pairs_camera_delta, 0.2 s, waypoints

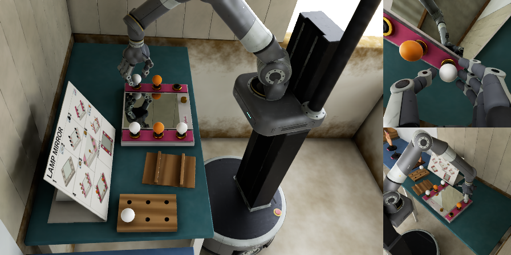R -250 -233 1530, -11 67 73, -81 37 -46, 49, tips 0 -37 176, 30 34 178, 0 35 178, -30 34 178. Base. Camera 1923, 11 -67 -73

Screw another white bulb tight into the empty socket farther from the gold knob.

position x=+0 y=+0 z=+0 rotation rx=+2.7 ry=-18.8 rz=-20.4 grip=-1 thumb thumb_x=+0 thumb_y=+1 thumb_z=+0 index index_x=+0 index_y=+0 index_z=+0 middle middle_x=+0 middle_y=-1 middle_z=+0 ring ring_x=+0 ring_y=+0 ring_z=+0 | base forward=+0 left=+0 turn_left=+0.0
